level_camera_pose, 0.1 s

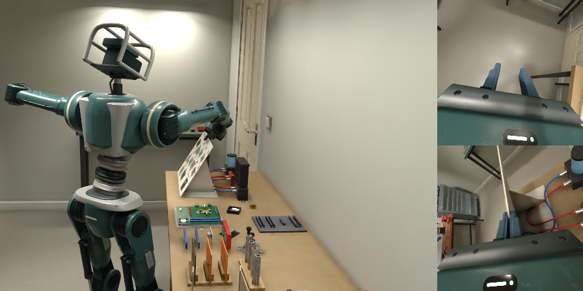R -42 485 2251, -44 61 66, 86 50 11, 3. L -699 470 2199, -12 79 61, 98 0 20, 40. Base. Camera 740, 1 23 97, 100 -5 0
R490621813456561566586550511003 L325618800488579561598500520040 B500500500

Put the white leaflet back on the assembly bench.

R490622813456561566586549511043
